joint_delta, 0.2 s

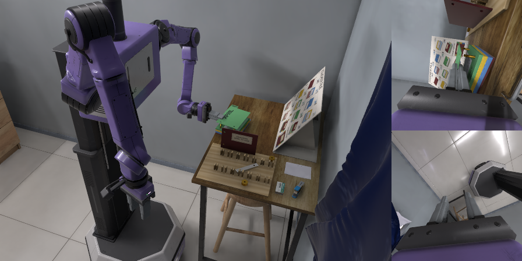R joints 158 14 -28 140 -1 -17 -91, 298 -380 201, 0 0 -100, -94 35 0, 40. L joints 33 73 64 101 120 -98 -86, 348 353 66, 98 -19 0, 0 0 -100, 1. Torso joints 813. Base. Camera 659 -935 992, -26 75 -61, 94 33 1

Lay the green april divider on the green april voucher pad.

L497494501495504497503499 B500500500
